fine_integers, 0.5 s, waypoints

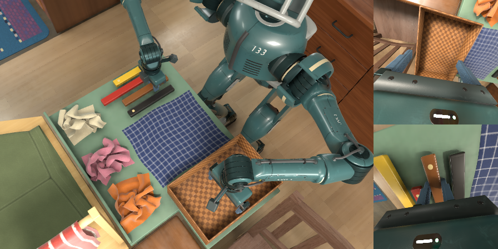R 361 -182 13, -2 -2 -100, 0 100 -2, 26. L 459 328 206, 0 0 -100, 0 -100 0, 110. Base. Camera 734 437 1212, -28 -31 -91, -80 60 4
36134,-18154,1261,-1,-31230,298,2627,45910,32820,20584,31412,16,20,11000,0,0,0

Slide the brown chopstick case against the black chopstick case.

36828,-18010,1002,-73,-31267,300,2271,46011,32818,20477,31411,11,-11,11000,1,8,4
